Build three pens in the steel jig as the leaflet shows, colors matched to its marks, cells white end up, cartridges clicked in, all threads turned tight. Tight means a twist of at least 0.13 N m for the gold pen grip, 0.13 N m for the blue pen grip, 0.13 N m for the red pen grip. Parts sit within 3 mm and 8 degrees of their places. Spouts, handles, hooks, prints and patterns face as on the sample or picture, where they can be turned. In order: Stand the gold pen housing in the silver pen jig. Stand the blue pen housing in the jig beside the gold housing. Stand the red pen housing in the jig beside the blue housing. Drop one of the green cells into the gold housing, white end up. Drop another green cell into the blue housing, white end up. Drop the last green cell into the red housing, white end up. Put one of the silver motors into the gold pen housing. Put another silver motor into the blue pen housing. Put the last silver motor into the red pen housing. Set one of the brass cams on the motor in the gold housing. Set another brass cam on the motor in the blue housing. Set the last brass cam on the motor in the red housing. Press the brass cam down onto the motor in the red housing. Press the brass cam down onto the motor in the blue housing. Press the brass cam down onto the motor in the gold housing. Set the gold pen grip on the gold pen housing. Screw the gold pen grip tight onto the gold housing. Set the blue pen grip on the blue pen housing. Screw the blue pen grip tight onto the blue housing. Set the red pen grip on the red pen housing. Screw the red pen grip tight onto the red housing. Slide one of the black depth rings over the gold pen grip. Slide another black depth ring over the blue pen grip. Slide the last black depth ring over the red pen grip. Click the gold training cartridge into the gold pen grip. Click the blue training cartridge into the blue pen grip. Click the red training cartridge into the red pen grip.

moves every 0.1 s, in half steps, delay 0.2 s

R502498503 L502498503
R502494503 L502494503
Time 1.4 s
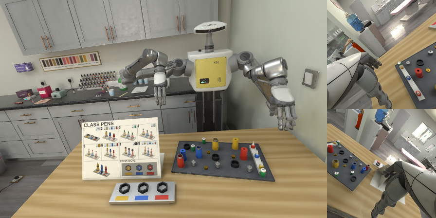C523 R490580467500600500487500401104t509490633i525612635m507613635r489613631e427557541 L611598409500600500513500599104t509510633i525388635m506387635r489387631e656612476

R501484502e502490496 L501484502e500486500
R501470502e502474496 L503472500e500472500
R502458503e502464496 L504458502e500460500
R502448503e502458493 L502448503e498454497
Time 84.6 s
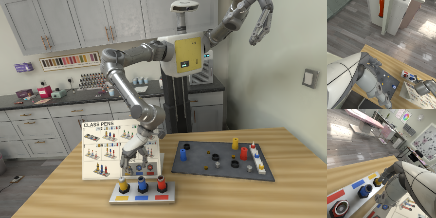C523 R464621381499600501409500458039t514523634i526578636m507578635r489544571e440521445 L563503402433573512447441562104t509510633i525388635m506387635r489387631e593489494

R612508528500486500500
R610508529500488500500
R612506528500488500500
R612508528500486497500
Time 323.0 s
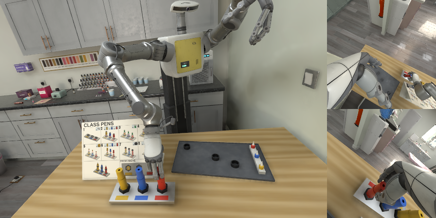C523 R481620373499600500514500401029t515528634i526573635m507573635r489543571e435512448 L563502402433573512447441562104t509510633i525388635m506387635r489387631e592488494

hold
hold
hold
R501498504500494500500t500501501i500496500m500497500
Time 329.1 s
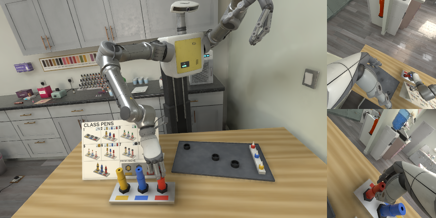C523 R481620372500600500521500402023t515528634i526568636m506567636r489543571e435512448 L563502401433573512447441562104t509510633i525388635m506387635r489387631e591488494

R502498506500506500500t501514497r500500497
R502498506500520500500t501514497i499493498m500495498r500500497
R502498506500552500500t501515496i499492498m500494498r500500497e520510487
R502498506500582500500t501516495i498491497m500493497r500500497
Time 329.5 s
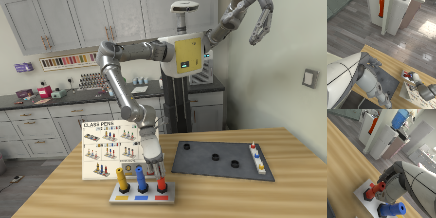C523 R481620372500600500515500401021t515531634i526568635m506568635r489543568e435512448 L563502401433573512447441562104t509510633i525388635m506387635r489387631e591488494

R501498502498602501500t501518495i498489497m500492497r500500497
R503498500500610503500t502520494r500501497
R502498503500612503500t502520494r500501497
R501498504501612502500t502520494r500501497
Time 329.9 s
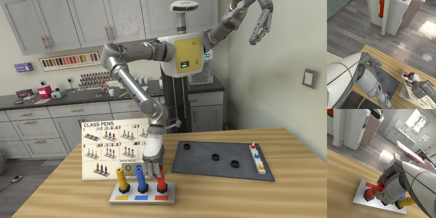C523 R481620372501600500450500414020t515532634i526568636m507567635r489544565e444515443 L563502402433573512447441562104t509510633i525388635m506387635r489387631e592488494

R501498504501610502500t502520494r500501497
R501498504501612502500t502520494
R501498504501612502500t502520494r500501499
R502500506501608502500t502520494i498488496r500502499
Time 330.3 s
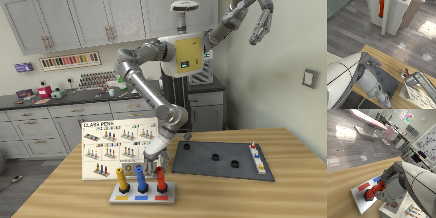C523 R481620372501600500403501477020t516532634i526568636m507567635r489545561e460524437 L563502401433573512447441562104t509510633i525388635m506387635r489387631e592488494

R502500506501574502500t502519494
R500500507500532500500t502519494
Rt502520494
R499498506t502520494
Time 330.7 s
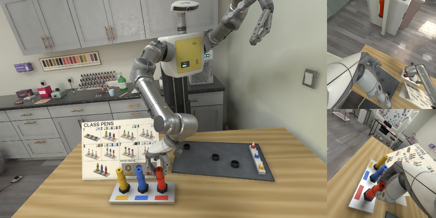C523 R481620372500600500404500529020t515532634i526568635m507567635r489547560e472533436 L563502401433573512447441562104t509510633i525388635m506387635r489387631e592488494

Rt502520494
Rt501517495i499490497m500493497
R501498504500502500500t500507498i499496499m500497499
R501498504500504500500t500499500i499500500m500501500
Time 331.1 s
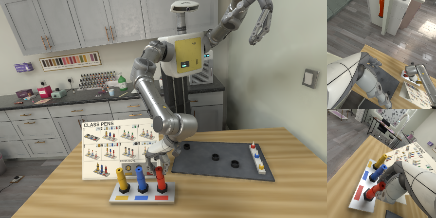C523 R481620372500600500405500530020t515532634i526568635m507567635r489547560e472533436 L563502401433573512447441562104t509510633i525388635m506387635r489387631e592488494

R501498504500504500500i500501500
Ri500501500m500501500
Rt500500499i500501500m500501500
R498498504500498500500t500498500i500503500m500503500
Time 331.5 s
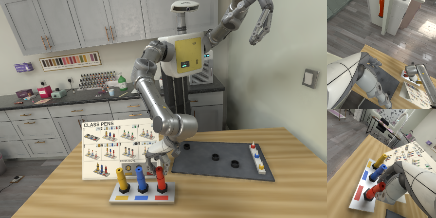C523 R481620372500600500405500532023t515530634i526569636m507569635r489547560e473533436 L563502401433573512447441562104t509510633i525388635m506387635r489387631e592488494

R500498503500470500500t500498500i500503500m500503500e492484499
R501496504498432501500t500498500
R499494506500410500500m500501500r500499501
R499494506500408500500t500501500i500501500m500501500r500498505
R501496504500406500500r500497507
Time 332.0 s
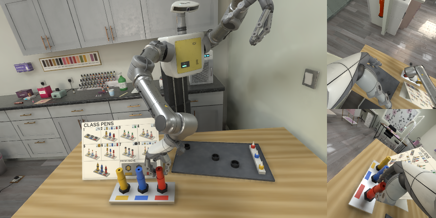C523 R481621372500600500400500500029t515527634i526572636m507572635r489547560e464525436 L563503401433573512447441561104t509510633i525388635m506387635r489387631e591488494

R502496503500406500500t500501501r500497507
R502496503499408498500m500501501r500499505
R502496503499408498500m500501500r500500504
R501496504499408498500
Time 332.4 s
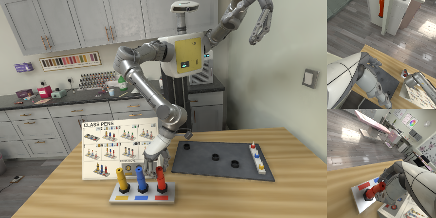C523 R481621372499600500423500437029t515528634i526573636m507573635r489543568e451517440 L563502401433573512447441562104t509510633i525388635m506387635r489387631e591488494

R500496503499406498500
R500496503502406499500
R499498506502410499500e469488519
R498496501498438497500
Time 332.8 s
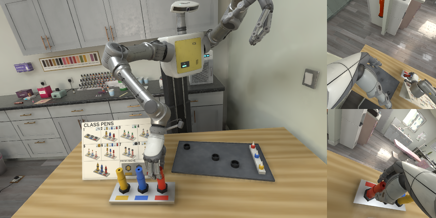C523 R482621373499600500480500402029t515528635i526573636m507573635r489544571e438513446 L563502401433573512447441562104t509510633i525388635m506387635r489387631e591488494

hold
R500496500499496498500
hold
R501496504
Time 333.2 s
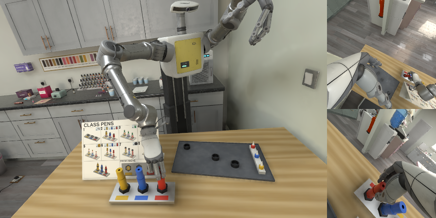C523 R481621372500600500517500401029t515528635i526573636m507574635r489544571e436512448 L563502401433573512447441561104t509510633i525388635m506387635r489387631e591488494

Rt500502500i500498500
R501498504500496500500t501506500i500494500m500496501
R501498504500490500500i500494500
R501498504500492500500t501503500i500494500m500495500
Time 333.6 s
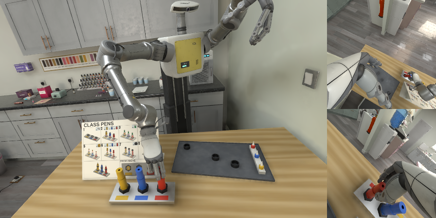C523 R481620372500600500518500402026t515530635i526571636m507573635r489544571e436512448 L563502401433573512447441562104t509510633i525388635m506387635r489387631e591488494

Rt500500499i500499499m500494499
Rm500494499
Rt501511498i499494499m500497499
Rt502519496i498490498m499496498r500500497
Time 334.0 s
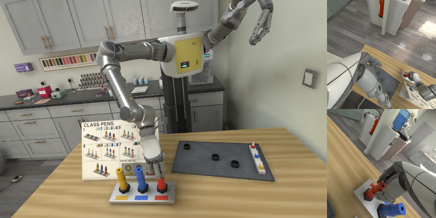C523 R481620372500600500521500402023t515529635i526569636m507568636r489544571e435512448 L563502401433573512447441562104t509510633i525388635m506387635r489387631e591488494

Rt502518496i499491498
R502498506500506500500t502518495i498490497m500493497r500500497
R502498506500516500500t502518495m500493497r500500497
R502498506500542500500t502518495r500500497
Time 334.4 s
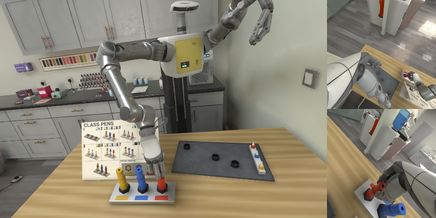C523 R481620372500600500521500402020t515532635i526568636m506568636r489544568e435512448 L563502401433573512447441562104t509510633i525388635m506387635r489387631e591488494

R502498503500574500500t502519494i498489496m500492497r500500497e529516483
R502498503498596501500t502522493i498488496m500492496r500501497
R502498503500606503500t502524492i498487496m500491496r500501497
R501498502500608503500t502524492r500501497
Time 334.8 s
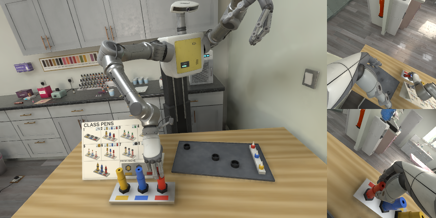C523 R481620372501600500483501402020t515532635i526568636m507568635r489544564e440513445 L563502401433573512447441562104t509510633i525388635m506387635r489387631e591488494

R500498503501610502500t502523492r500501498
R501498504501612502500t502523492
R501498504501612502500t502523492i498486495r500502499
R501498504501612502500t502523492
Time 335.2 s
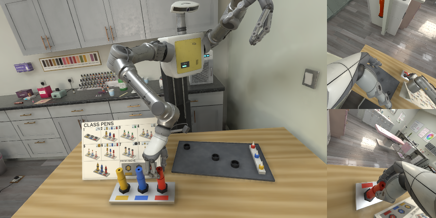C523 R481620372501600500418501443020t516532634i526568636m507568635r489545561e454520439 L563502401433573512447441562104t509510633i525388635m506387635r489387631e590488494

R499498506501612502500t502523492
R500498507501588502500t502523492
R502498506501544502500t502523493
Rt502523493
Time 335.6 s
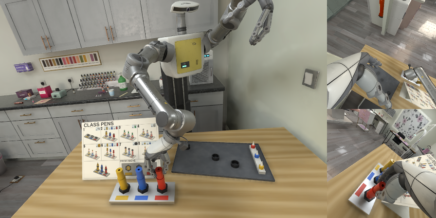C523 R481621372500600500402500519020t515532634i527567636m507568635r489547560e471532436 L563502401433573512447441562104t509510633i525388635m506387635r489387631e591488494

Rt502523493
R499498506500500500500t502523493
Rt502523493
Rt502523493
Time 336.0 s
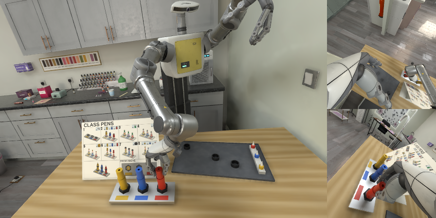C523 R481621372500600500404500529020t515532635i527567636m507568635r489547560e472533436 L563502401433573512447441562104t509510633i525388635m506387635r489387631e591488494

R501496504498502501500t501512497i498493498m499495498
R499496506498504501500t500501500i500500501m500499500
R498498504500504500500t500499500i500501500m500501500
hold
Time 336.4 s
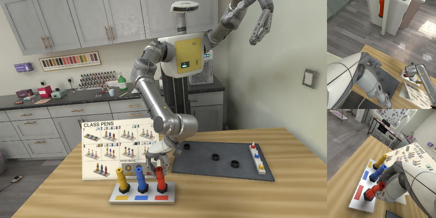C523 R481621372500600500405500530020t515531635i526567636m507568635r489547560e472533436 L563502401433573512447441562104t509510633i525388635m506387635r489387631e590488494

R501498504t500500499i500501499m500501499
Ri500502500m500502500
R501496504500480500500t499496500i500506500m500505500
R501496504500444500500r500498505
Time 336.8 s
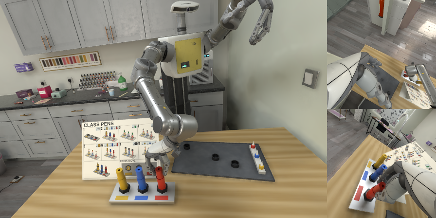C523 R481621372500600500405500531024t515529634i527569636m507570635r489547560e473533436 L563502401433573512447441562104t509510633i525388635m506387635r489387631e590488494

R501496504500416500500t500498500i499503500m500502500
R501494504499406498500t500501500r500499506
R501494504499406498500r500499506
R501496504499408498500
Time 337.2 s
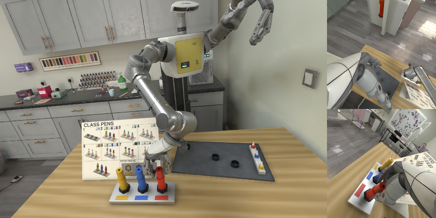C523 R481621372500600501401500488032t515526634i526574636m507574635r489545565e461524437 L563502401433573512447441562104t509510633i525388635m506387635r489387631e591488494

R502496503500408500500i500499500r500499504
R502496503500406500500r500499502e443472521
R501496504499406498500
R501496504499408498500
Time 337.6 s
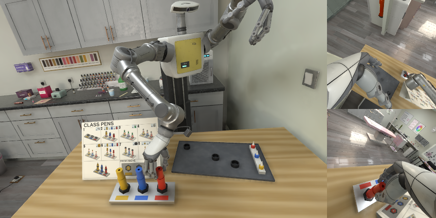C523 R481621372500600501431500428030t515527635i526574636m507573635r489544571e448517441 L563502401433573512447441562104t509510633i525388635m506387635r489387631e591488494

R498498504499408498500
R498498504500410497500e463492521
R497496502500428497500e484490509
R499494498498462497500
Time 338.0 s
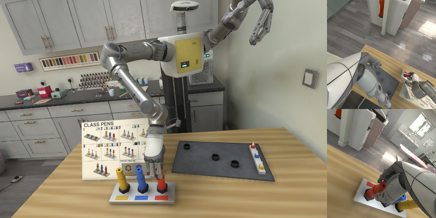C523 R482621373499600501492501400030t515527635i526573636m507573635r489543571e437513447 L563502402433573512447441562104t509510633i525388635m506387635r489387631e592488494

hold
R502496503
hold
R501498504500498500500t501504500i500495500m500497500
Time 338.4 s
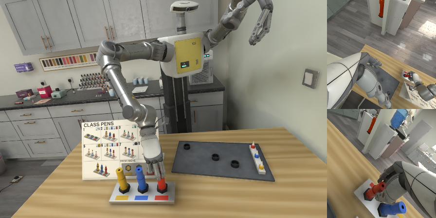C523 R481621372500600500517500401030t515527635i526573636m507573635r489543571e436511448 L563502401433573512447441562104t509510633i525388635m506387635r489387631e591488494

R501498504500492500500t501506500i500494500m500495500
R501498504500490500500t501506500i500493500
Rt500500499i500498499m500495500
Rt501505499i499496499m500499500
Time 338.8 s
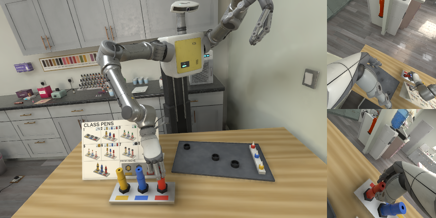C523 R481620372500600500521500402023t515530635i526569636m507570635r489543571e435512448 L563502401433573512447441562104t509510633i525388635m506387635r489387631e591488494

Rt501514496i499493498m499496498r500500498
Rt502522494i498490497m499493497r500500497
Rt502524492i498488496m499491496r500500497
R502496506500504500500t502522493i498487496m500491496r500500497
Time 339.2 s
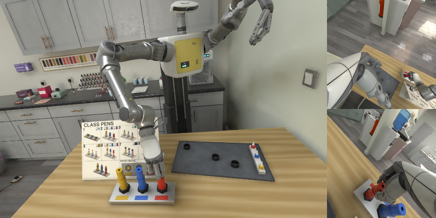C523 R481620372500600500522500402021t515531634i526568636m507569635r489543570e435512448 L563502401433573512447441562104t509510633i525388635m506387635r489387631e591488494

R502496506500510500500t502522493r500500497
R503498508500530500500t502522493r500500497e511512492
R502498506501562502500t502522493r500500497e522516486
R501496504500588503500t502522493r500501497
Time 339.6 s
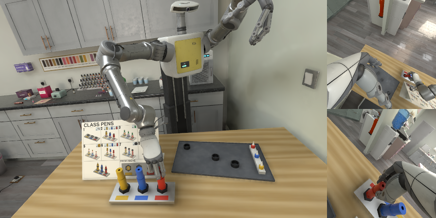C523 R481621372501600500517500401020t516532634i527568636m507568635r489544566e436512448 L563502401433573512447441562104t509510633i525388635m506387635r489387631e591488494

R501496502498602501500t502522493r500501497
R503498500498610501500t502522493r500501497
R501498502500612503500t502522493r500501498
R501496504502612503500t502522493
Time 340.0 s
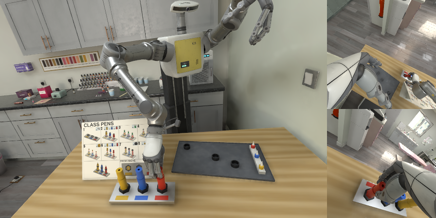C523 R481621372501600500455501411020t516532634i527568636m507568635r489545562e445516443 L563502401433573512447441562104t509510633i525388635m506387635r489387631e592488494

R501498504501612502500t502522493r500502499
R501498504501612502500t502522493
R499496506501612502500t502522493
R500498507501600502500t502522493
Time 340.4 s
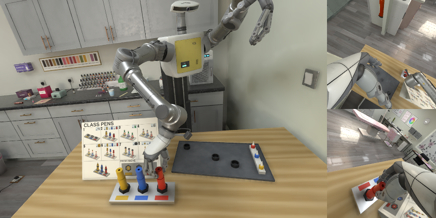C523 R481621372501600500404501471020t516532634i527568636m507568635r489546561e461525437 L563502401433573512447441562104t509510633i525388635m506387635r489387631e592488494

R502498506501562502500t502522493
Rt502522493
Rt502522493
Rt502522493
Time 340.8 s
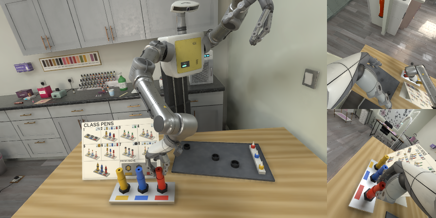C523 R481621372500600501404500529020t516532634i527568636m507568635r489547560e472533436 L563502401433573512447441561104t509510633i525388635m506387635r489387631e592488494

Rt502522493
Rt502522493
Rt501516496i498491498m500494498
R501496504498504501500t500505499i499497499m500498499
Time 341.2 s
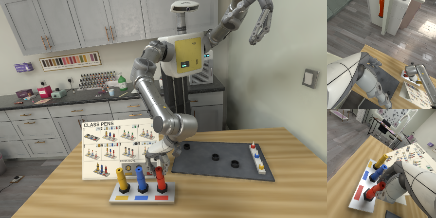C523 R481621372500600500404500528020t516532634i527568636m507568635r489547560e472533436 L563502401433573512447441562104t509510633i525388635m506387635r489387631e592488494

R499496506498506501500t500499500i500501500m500501500
R499498506500504500500
Ri500501500m500501500
Rt500500499i500501500m500501500
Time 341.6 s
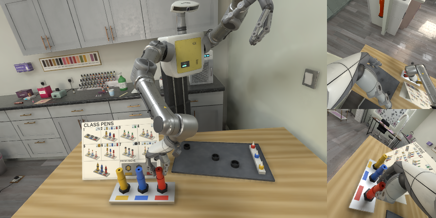C523 R481621372500600500405500531023t515530635i527569636m507569635r489547560e473533436 L563502401433573512447441562104t509510633i525388635m506387635r489387631e592488494

R501496504500492500500t500497500i500504500m500504500
R501496504500458500500t499496500
R501496504500424500500
R501496504500408500500t500499500i500502500r500499503
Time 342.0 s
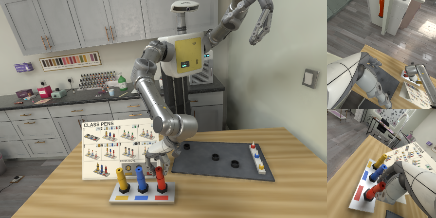C523 R481621372500600500403500526027t515528634i527571636m507572635r489547560e470531436 L563502401433573512447441562104t509510633i525388635m506387635r489387631e592488494

R501494504499406498500t500501500i499501499r500497506
R501494504499408498500r500497507
R501496504500408500500r500498507
R502498503500406500500t500501500
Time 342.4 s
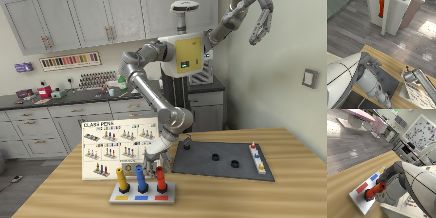C523 R481620372500600500408500461031t515527634i526574635m507573635r489545565e455521439 L563502401433573512447441562104t509510633i525388635m506387635r489387631e592488494

R502496503499406498500r500500503e443474524
R500496503499406498500
R500496503499408498500r500500501
R498498504500408497500
